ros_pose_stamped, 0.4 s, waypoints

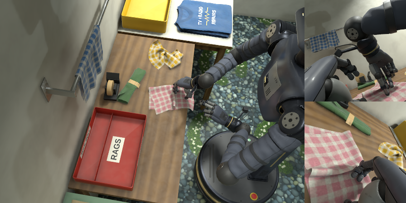R 451 -146 795, 0 0 -100, 83 -55 0, 47, tips 15 16 124, 24 78 125, 6 78 125, -10 40 66, -21 40 59. L 342 -46 849, 76 -45 -46, -50 4 -87, 47, tips 15 -16 124, 23 -78 125, 6 -78 125, -10 -40 66, -21 -39 60. Base. Camera 554 766 2099, 3 -54 -84, -99 -11 3
right_pose: {position: {x: 0.4507, y: -0.1462, z: 0.7954}, orientation: {x: 0.881, y: 0.474, z: 0.002, w: 0.000}}
right_gripper: {position: 0.0468}
right_thumb: {thumb_x: 0.0150, thumb_y: 0.0162, thumb_z: 0.1241}
right_index: {index_x: 0.0238, index_y: 0.0782, index_z: 0.1252}
right_middle: {middle_x: 0.0057, middle_y: 0.0779, middle_z: 0.1251}
right_ring: {ring_x: -0.0098, ring_y: 0.0398, ring_z: 0.0663}
right_little: {little_x: -0.0214, little_y: 0.0395, little_z: 0.0591}
left_pose: {position: {x: 0.3420, y: -0.0458, z: 0.8492}, orientation: {x: -0.503, y: 0.690, z: -0.478, w: 0.205}}
left_gripper: {position: 0.0470}
left_thumb: {thumb_x: 0.0153, thumb_y: -0.0158, thumb_z: 0.1242}
left_index: {index_x: 0.0233, index_y: -0.0776, index_z: 0.1253}
left_middle: {middle_x: 0.0063, middle_y: -0.0779, middle_z: 0.1253}
left_ring: {ring_x: -0.0101, ring_y: -0.0399, ring_z: 0.0663}
left_little: {little_x: -0.0210, little_y: -0.0389, little_z: 0.0597}
base: {forward: 0.0000, left: 0.0000, turn_left: 0.000}

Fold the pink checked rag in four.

right_pose: {position: {x: 0.4472, y: -0.1433, z: 0.7913}, orientation: {x: 0.888, y: 0.460, z: -0.002, w: -0.002}}
right_thumb: {thumb_x: 0.0152, thumb_y: 0.0154, thumb_z: 0.1243}
right_index: {index_x: 0.0229, index_y: 0.0780, index_z: 0.1262}
right_middle: {middle_x: 0.0067, middle_y: 0.0758, middle_z: 0.1261}
right_ring: {ring_x: -0.0098, ring_y: 0.0399, ring_z: 0.0665}
right_little: {little_x: -0.0212, little_y: 0.0395, little_z: 0.0592}
left_pose: {position: {x: 0.3422, y: -0.0461, z: 0.8490}, orientation: {x: -0.503, y: 0.690, z: -0.478, w: 0.205}}
left_thumb: {thumb_x: 0.0153, thumb_y: -0.0161, thumb_z: 0.1242}
left_index: {index_x: 0.0234, index_y: -0.0782, index_z: 0.1252}
left_middle: {middle_x: 0.0064, middle_y: -0.0780, middle_z: 0.1253}
left_ring: {ring_x: -0.0102, ring_y: -0.0399, ring_z: 0.0665}
left_little: {little_x: -0.0207, little_y: -0.0390, little_z: 0.0598}
